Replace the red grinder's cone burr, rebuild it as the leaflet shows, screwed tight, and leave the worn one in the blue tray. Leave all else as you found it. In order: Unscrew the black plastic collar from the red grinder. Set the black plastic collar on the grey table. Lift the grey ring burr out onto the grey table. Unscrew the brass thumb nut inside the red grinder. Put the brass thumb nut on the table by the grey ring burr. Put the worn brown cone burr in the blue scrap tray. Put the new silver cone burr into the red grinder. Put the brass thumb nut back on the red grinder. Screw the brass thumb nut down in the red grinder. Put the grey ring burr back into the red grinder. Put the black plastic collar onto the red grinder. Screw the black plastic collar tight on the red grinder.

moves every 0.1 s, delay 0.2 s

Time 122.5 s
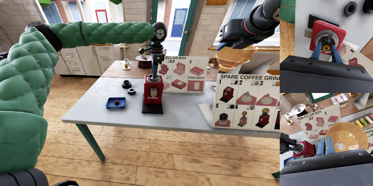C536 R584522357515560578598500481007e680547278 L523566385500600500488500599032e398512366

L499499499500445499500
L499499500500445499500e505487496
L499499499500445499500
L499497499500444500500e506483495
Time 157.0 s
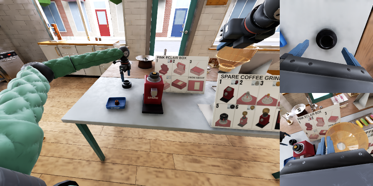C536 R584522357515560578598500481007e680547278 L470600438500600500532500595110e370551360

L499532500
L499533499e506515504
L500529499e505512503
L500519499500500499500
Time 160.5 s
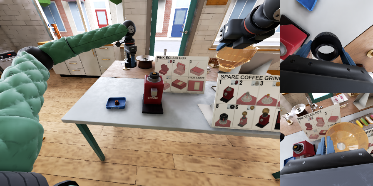C536 R584522357515560578598500481007e680547278 L484561424500600500456500590087e377534362

L530488470500481500500e519493508
L532495467499481500500e521495509
L534499465499481499500e520494508
L535501464500481500500
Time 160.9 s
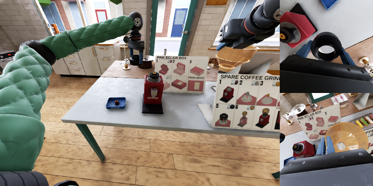C536 R584522357515560578598500481007e680547278 L496554413500600501433499574087e383528364

L535500464500481500500
L535500463500480500500
L534501464500481499500
L527501471500485499500e523495507
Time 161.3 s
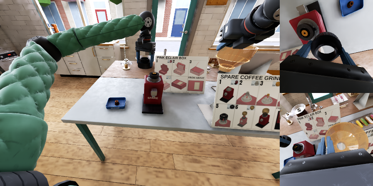C536 R584522357515560578598500481007e680547278 L510555398499600500416499554087e391525367

L519500480499489499500e517496505
L509499489
L503499494500498500500
hold
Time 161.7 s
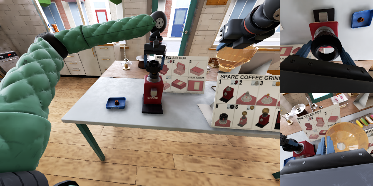C536 R584522357515560578598500481007e680547278 L521556387500600500406500533087e398521369

hold
hold
hold
hold
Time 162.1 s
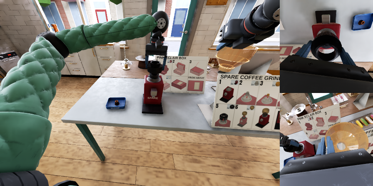C536 R584522357515560578598500481007e680547278 L523556385500600500405500532087e399521369

L498498499
hold
L498498499
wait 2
L499506499
L499515499500499499500
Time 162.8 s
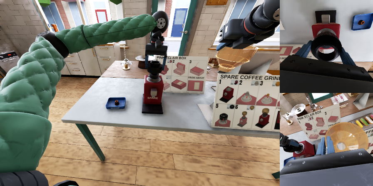C536 R584522357515560578598500481007e680547278 L523556386500600500405500532087e399521369

L499521500
L498521500
L499518499
L499513499
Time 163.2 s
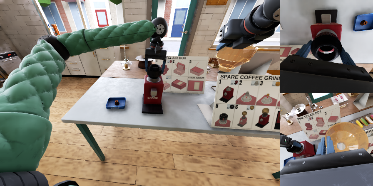C536 R584522357515560578598500481007e680547278 L523562386500600500405500531087e398524370

L499506499
hold
hold
hold
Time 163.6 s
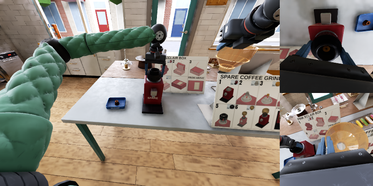C536 R584522357515560578598500481007e680547278 L523567386500600500405500531087e398527370

L499501499500522500500e503505502
L499501499500545500500
L499501499500556500500
L499501499500557500500e505516505
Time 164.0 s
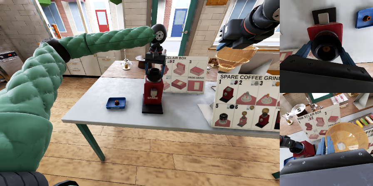C536 R584522357515560578598500481007e680547278 L523567386500600500413500549087e398527370

L499501499500557500500
L499501499500556500500
L499501499500556500500e505513504
L499501499500557500500
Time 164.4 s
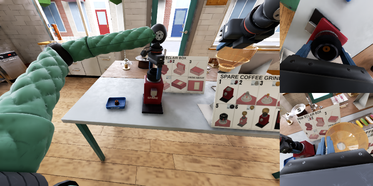C536 R584522357515560578598500481007e680547278 L523567386500600500474500596087e399532372

L499501499500557500500
L499501499500557500500e505514504
L499501499501557500500
L499501499501558500500
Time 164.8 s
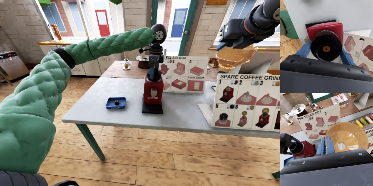C536 R584522357515560578598500481007e680547278 L523567385500600500550500586087e399536373

L498501499501556500500e504514503
L498501499501557500500
L498501499501557500500e502511502
L498501499500557499500
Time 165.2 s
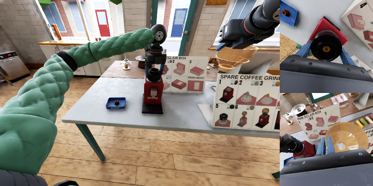C536 R584522357515560578598500481007e680547278 L522567385500600500597500524087e400540373

L498501499500557499500
L498501499500557499500e503511502
L499501499500556499500
L499501500500554499500
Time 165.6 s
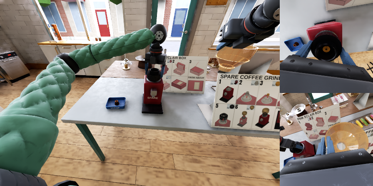C536 R584522357515560578598500481007e680547278 L522567385500600500585500447087e401544374

L499501499500536499500
hold
L498501499500503499500
hold
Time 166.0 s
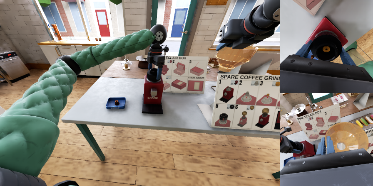C536 R584522357515560578598500481007e680547278 L522567385500600500540500408087e402547375

hold
L499501499500500499511
hold
hold
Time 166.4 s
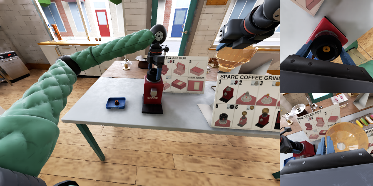C536 R584522357515560578598500481007e680547278 L522567385500600500539500408087e402547375

hold
L498498499500496500500
L499498499500478500500e501496500
L499498500500458500500
